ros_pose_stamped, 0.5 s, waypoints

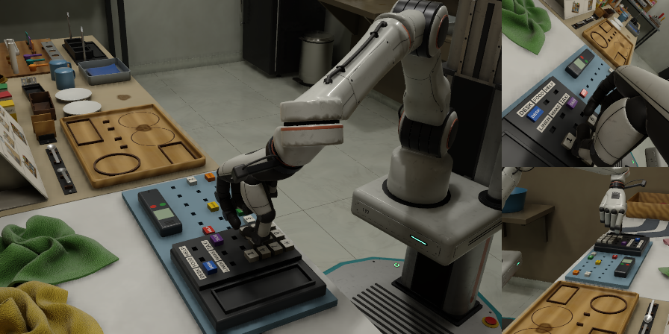R 668 44 83, 0 0 -100, -8 -100 0, 7, tips 25 47 155, 25 86 157, 9 63 96, -14 57 86, -31 57 77. Camera 1193 679 655, -57 -67 -47, -77 64 2
pose: {position: {x: 0.6682, y: 0.0440, z: 0.0827}, orientation: {x: -0.999, y: 0.038, z: 0.003, w: 0.001}}
gripper: {position: 0.0066}
thumb: {thumb_x: 0.0248, thumb_y: 0.0465, thumb_z: 0.1546}
index: {index_x: 0.0252, index_y: 0.0861, index_z: 0.1566}
middle: {middle_x: 0.0094, middle_y: 0.0627, middle_z: 0.0964}
ring: {ring_x: -0.0141, ring_y: 0.0571, ring_z: 0.0859}
little: {little_x: -0.0313, little_y: 0.0566, little_z: 0.0768}

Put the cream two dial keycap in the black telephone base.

pose: {position: {x: 0.6165, y: -0.1151, z: 0.0841}, orientation: {x: -0.966, y: -0.259, z: -0.003, w: 0.003}}
gripper: {position: 0.0060}
thumb: {thumb_x: 0.0247, thumb_y: 0.0468, thumb_z: 0.1546}
index: {index_x: 0.0253, index_y: 0.0856, index_z: 0.1566}
middle: {middle_x: 0.0090, middle_y: 0.0616, middle_z: 0.1051}
ring: {ring_x: -0.0140, ring_y: 0.0573, ring_z: 0.0936}
little: {little_x: -0.0301, little_y: 0.0553, little_z: 0.0837}
